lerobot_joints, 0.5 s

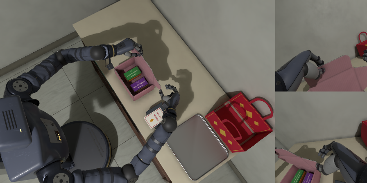R joints 53 22 -29 75 71 -57 39, 698 -66 984, -3 85 -53, 100 3 0, 24, tips 15 28 124, 24 66 125, 6 67 125, -10 40 66, -21 39 60. L joints 51 33 -33 109 22 -63 48, 669 147 1065, 58 -29 -76, -80 -4 -60, 0, tips 16 -41 124, 24 -54 126, 8 -52 124, -10 -40 61, -21 -40 55. Torso joints 628. Base. Camera 386 -315 2054, 16 27 -95, 86 -50 0
{"right_j1.pos": 53.2, "right_j2.pos": 21.9, "right_j3.pos": -29.3, "right_j4.pos": 74.9, "right_j5.pos": 71.2, "right_j6.pos": -56.8, "right_j7.pos": 38.9, "right_grip.pos": 25, "right_thumb_x.pos": 15.2, "right_thumb_y.pos": 27.6, "right_thumb_z.pos": 123.9, "right_index_x.pos": 24.0, "right_index_y.pos": 66.5, "right_index_z.pos": 125.0, "right_middle_x.pos": 6.3, "right_middle_y.pos": 66.6, "right_middle_z.pos": 125.1, "right_ring_x.pos": -9.9, "right_ring_y.pos": 40.2, "right_ring_z.pos": 66.1, "right_little_x.pos": -21.3, "right_little_y.pos": 39.1, "right_little_z.pos": 59.7, "left_j1.pos": 51.4, "left_j2.pos": 33.1, "left_j3.pos": -33.2, "left_j4.pos": 108.9, "left_j5.pos": 22.2, "left_j6.pos": -63.3, "left_j7.pos": 48.3, "left_grip.pos": 0, "left_thumb_x.pos": 16.2, "left_thumb_y.pos": -40.8, "left_thumb_z.pos": 123.7, "left_index_x.pos": 24.0, "left_index_y.pos": -53.9, "left_index_z.pos": 125.9, "left_middle_x.pos": 8.0, "left_middle_y.pos": -52.3, "left_middle_z.pos": 124.5, "left_ring_x.pos": -9.6, "left_ring_y.pos": -40.2, "left_ring_z.pos": 60.6, "left_little_x.pos": -20.7, "left_little_y.pos": -39.8, "left_little_z.pos": 55.0, "t1.pos": 627.6, "forward.pos": 0.0, "left.pos": 0.0, "turn_left.pos": 0.0}

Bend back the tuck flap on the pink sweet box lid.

{"right_j1.pos": 53.3, "right_j2.pos": 21.7, "right_j3.pos": -29.3, "right_j4.pos": 74.4, "right_j5.pos": 71.3, "right_j6.pos": -56.7, "right_j7.pos": 38.5, "right_grip.pos": 25, "right_thumb_x.pos": 15.3, "right_thumb_y.pos": 27.4, "right_thumb_z.pos": 123.9, "right_index_x.pos": 23.9, "right_index_y.pos": 66.7, "right_index_z.pos": 125.1, "right_middle_x.pos": 6.3, "right_middle_y.pos": 66.8, "right_middle_z.pos": 125.1, "right_ring_x.pos": -10.0, "right_ring_y.pos": 40.6, "right_ring_z.pos": 65.9, "right_little_x.pos": -20.7, "right_little_y.pos": 38.9, "right_little_z.pos": 59.5, "left_j1.pos": 18.2, "left_j2.pos": 22.9, "left_j3.pos": -21.1, "left_j4.pos": 112.8, "left_j5.pos": -28.8, "left_j6.pos": -20.8, "left_j7.pos": 59.9, "left_grip.pos": 0, "left_thumb_x.pos": 19.2, "left_thumb_y.pos": -71.5, "left_thumb_z.pos": 107.7, "left_index_x.pos": 19.2, "left_index_y.pos": -34.7, "left_index_z.pos": 116.8, "left_middle_x.pos": 4.6, "left_middle_y.pos": -38.0, "left_middle_z.pos": 116.2, "left_ring_x.pos": -9.6, "left_ring_y.pos": -41.3, "left_ring_z.pos": 56.7, "left_little_x.pos": -21.3, "left_little_y.pos": -41.5, "left_little_z.pos": 51.4, "t1.pos": 627.3, "forward.pos": -0.1, "left.pos": 0.0, "turn_left.pos": 0.0}
